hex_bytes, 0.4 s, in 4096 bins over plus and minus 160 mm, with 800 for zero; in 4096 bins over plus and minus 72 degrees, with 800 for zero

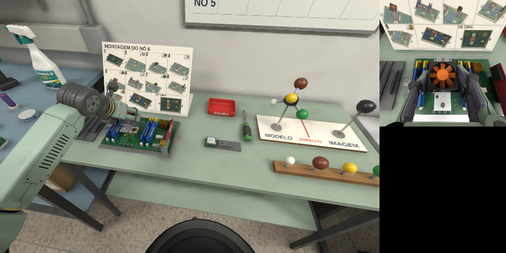R -239 426 477, 10 77 63, 99 0 -16, 57. Base. Head 9 46. Camera 530, 0 72 70, 100 0 0

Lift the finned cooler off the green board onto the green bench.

966AE46F180080080099E800800800800800
